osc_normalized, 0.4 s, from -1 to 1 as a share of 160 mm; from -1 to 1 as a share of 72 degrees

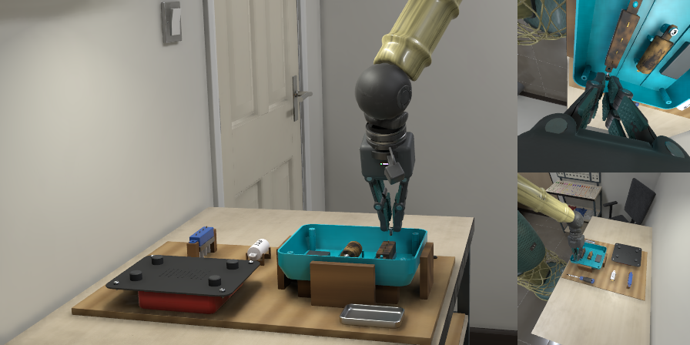R 535 -17 971, -2 -34 -94, 100 -5 0, 8. Base. Camera 394 1362 1339, 25 -95 -20, -97 -25 -4

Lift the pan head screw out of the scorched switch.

[-0.187, -0.133, 0.058, 0.000, 0.000, 0.000, 1.00, 0.000, 0.000, 0.000]
